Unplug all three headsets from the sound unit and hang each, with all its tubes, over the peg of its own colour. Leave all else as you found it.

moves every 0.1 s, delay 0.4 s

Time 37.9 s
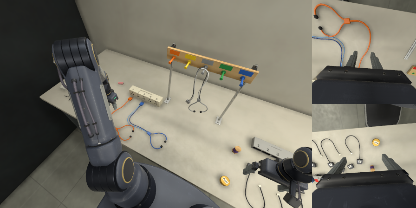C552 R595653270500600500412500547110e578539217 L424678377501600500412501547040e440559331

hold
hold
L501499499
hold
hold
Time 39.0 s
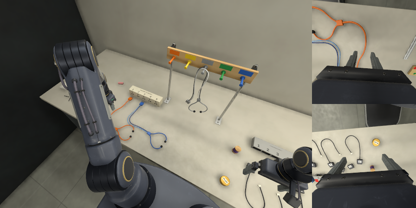C552 R595653271500600500412500547110e578539218 L422681378501600501413500549040e440561332

L499520498
L499512499
L500508499
hold
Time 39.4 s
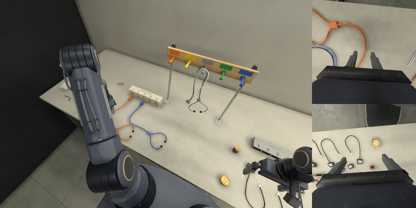C552 R595653271500600500412500547110e578539217 L421691376501600500413500549040e438568338

hold
hold
L500500500500501500466
hold
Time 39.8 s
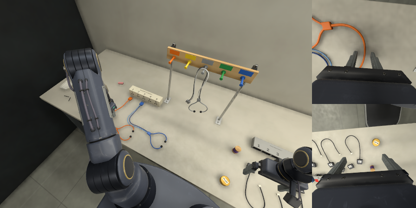C552 R595653271500600500412500547110e578539217 L420696376500600501413500549040e438571339

L500500500500500500500
hold
hold
hold
hold
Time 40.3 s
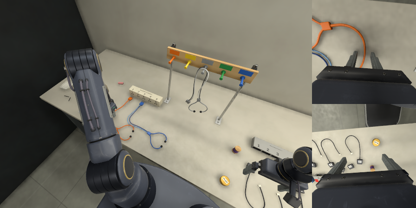C552 R595653271500600500412500547110e578539217 L420696377500600500413500549027e438571340

hold
L501494499500498500500
L501484499501495499500
L503470500502491499500
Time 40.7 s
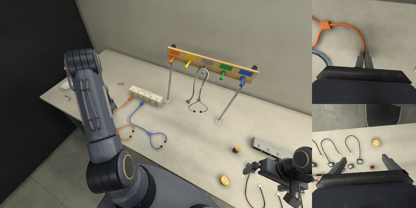C552 R595653271500600500412500547110e578539217 L420696377500600500413500549005e438571340

L505458501501487499500
L509450502501485498500
L510448503501484498500
L510447503501483498500
L510446503501483498500
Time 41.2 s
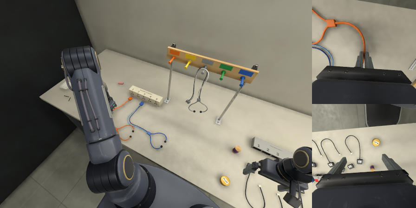C552 R595653270500600500412500547110e578539217 L421688377501600502409500541005e440563334

L511447503501483498500
L514448502501483498500
L518449501501482498500
L522451499501482497500
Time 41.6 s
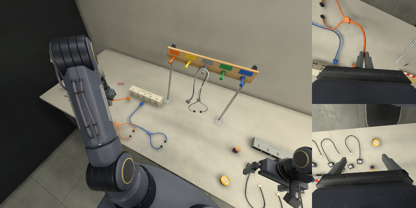C552 R595653271500600500412500547110e578539217 L425665378503600504402502517005e444551322

L527455497501483497500
L532458494501482497500
L537461492501482497500
L539466490501482497500
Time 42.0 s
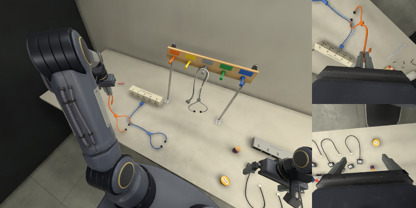C552 R595653271500600500412500547110e578539218 L434641379505600507401506488005e445543309

L542470489500483497500
L545471488500483496500
L546472487500483496500
L544473487500483496500
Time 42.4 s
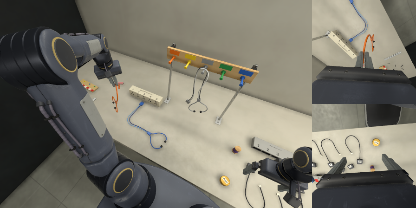C552 R595653271500600500412500547110e578539218 L449624376507599511408510463005e442539297

L545472487501483496500
L545472488501484497500
L545472488500484497500
L545473488500483496500
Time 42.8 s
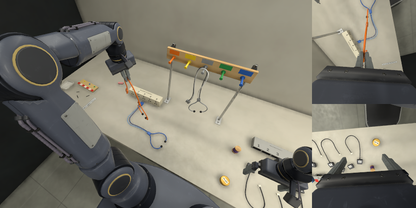C552 R595653271500600500412500547110e578539218 L468612371509599513421515441005e439538291

L543475490500484496500
L543476495500486497500
L537482506501489498500e529496509
L528491519501494498500e534498513
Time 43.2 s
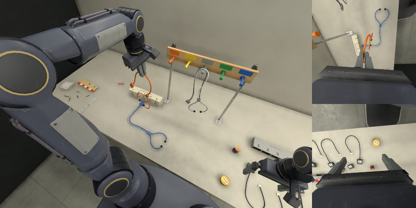C552 R595653271500600500412500547110e578539218 L485602367509598516436518426005e440538290

L521497527
L515500529
L514500527
L513500525
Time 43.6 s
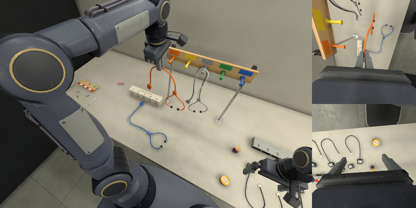C552 R595653271500600500412500547110e578539218 L504593369510598519452521415005e452537295

L511502522
L508505516
L504505508
L501502502
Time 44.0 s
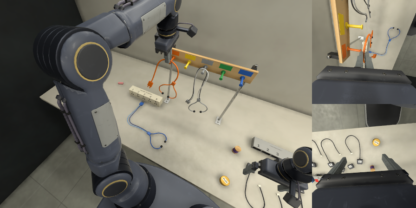C552 R595653271500600500412500547110e578539217 L510593379510598518452521415005e464539303

hold
hold
hold
hold
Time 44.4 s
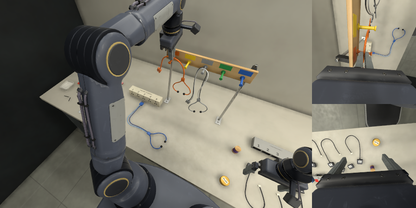C552 R595653270500600500412500547110e577539217 L513595385511598518452521415005e468541306

hold
L498499499
hold
hold
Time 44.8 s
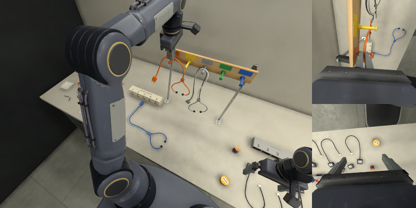C552 R595653270500600500412500547110e578539217 L513595386511598519452522415005e468541306

hold
hold
hold
hold
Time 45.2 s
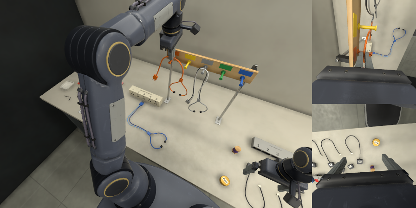C552 R595653271500600500412500547110e578539217 L513595386511598519452522415005e468541306

hold
hold
hold
hold
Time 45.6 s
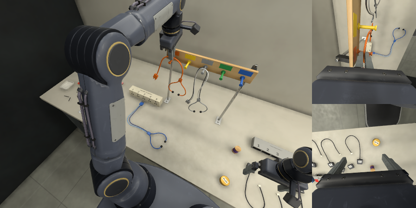C552 R595653271500600500412500547110e578539217 L513595386511598519452522415005e468541306

hold
hold
hold
L499499499500500500514
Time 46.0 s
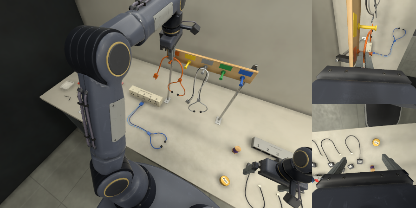C552 R595653271500600500412500547110e578539217 L513595386511598519452522415005e468541306

hold
hold
hold
hold
hold
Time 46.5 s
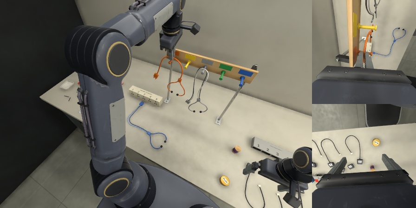C552 R595653271500600500412500547110e578539217 L513595386511598519452521415005e468541306

L498495497
L496486493
L491483484
L484489471
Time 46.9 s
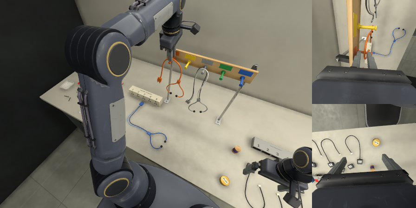C552 R595653271500600500412500547110e578539217 L513595386511598519452521415019e468541306

L480496465
L483499470
L489500480
L496500492
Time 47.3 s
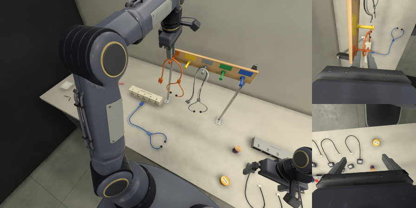C552 R595653270500600500412500547110e577539217 L510590381511598519452522415019e461538301

hold
L499499499
hold
hold
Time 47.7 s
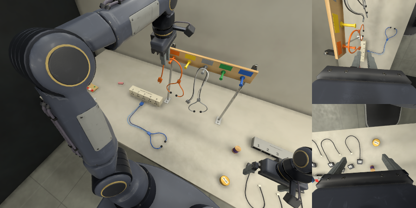C552 R595653271500600500412500547110e578539218 L504590371511598519452522415019e453537295

hold
L494509498499501501521
L488520497499503501500
L481531496499504501500
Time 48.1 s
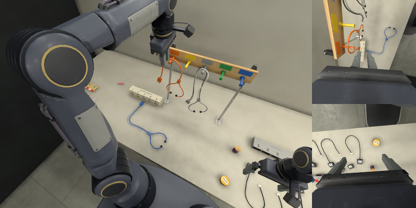C552 R595653271500600500412500547110e578539218 L504590370511598519452522415019e453537295

L476538494498505502500
L473544494498505502500
L473545494498506502500
L472546494498506502500
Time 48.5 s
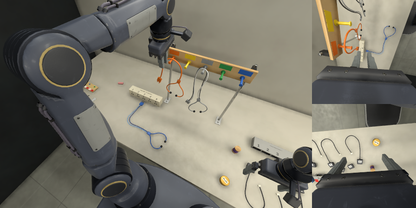C552 R595653271500600500412500547110e578539218 L500598370510598517449520416021e450537295

L473546494498506502500
L473546494498506503500
L473546494497505503500
L472546494497505502500
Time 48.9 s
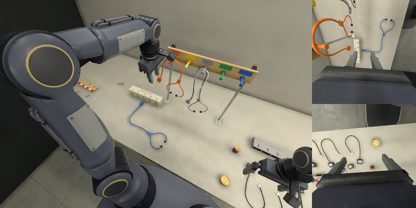C552 R595653271500600500412500547110e578539218 L490615368508599513442516420040e446537295

L472545494498506502500
L473545494498506502500
L472546493498506502500
L472546494498506502500
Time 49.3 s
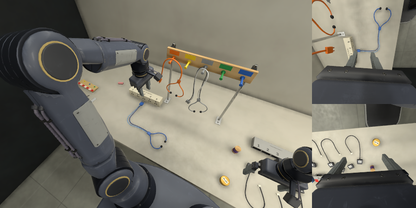C552 R595653271500600500412500547110e578539218 L478635366505599509435510424040e449538299

L473545494498506502500
L474543494498506502500
L475542494498505501500
L480533496498504501500
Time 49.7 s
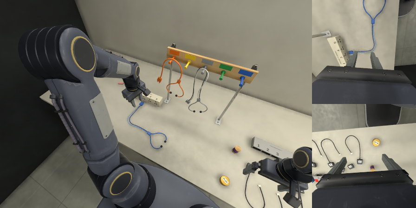C552 R595653271500600500412500547110e578539218 L465658363503600505428505431040e452542309

L485524497499503501500
L492512498
hold
L500499499500500500500
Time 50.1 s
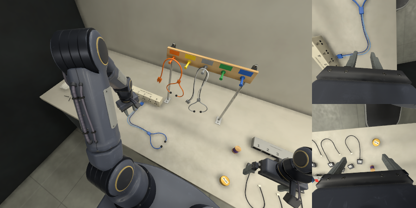C552 R595653271500600500412500547110e578539217 L456675362501600501423502436040e453549322

hold
L500501499
L500508497500497500500
L501517495500493500500
